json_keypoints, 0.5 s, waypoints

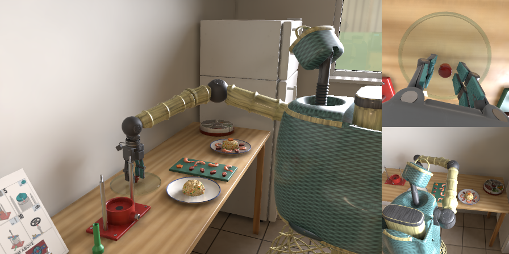R 738 301 42, 1 -1 -100, -11 -99 1, 48. Base. Camera -232 1349 717, 52 -80 -30, -84 -54 0
{"arm": {"points": [737.4, 301.6, 161.8, 742.0, 334.3, 41.6, 734.5, 266.7, 42.1]}, "base": [0.0, 0.0, 0.000]}

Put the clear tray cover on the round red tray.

{"arm": {"points": [736.2, 302.3, 157.6, 739.9, 322.4, 37.5, 735.3, 280.7, 37.7]}}
